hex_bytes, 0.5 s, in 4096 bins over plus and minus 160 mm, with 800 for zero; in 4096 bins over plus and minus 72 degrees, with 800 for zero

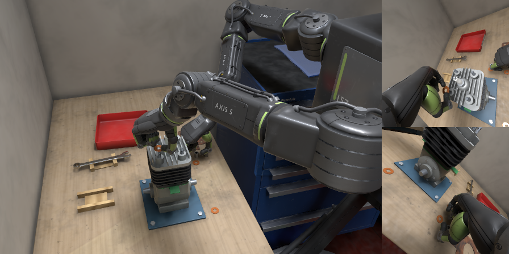R 12 685 813, 0 100 0, -91 0 -41, 18, tips 17 24 106, 17 70 108, 6 44 74, -10 40 66, -22 39 60. L -78 501 620, 0 100 0, 86 0 -51, 8, tips 17 -31 107, 18 -62 107, 6 -45 65, -10 -42 57, -22 -41 52. Base. Camera 706, 0 57 82, 100 0 0

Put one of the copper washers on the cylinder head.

800800800800800800D008008008008008008008008008008008008008008008007FF7F7876800800800F6A800800800800800800800800800800800800800800800800800800
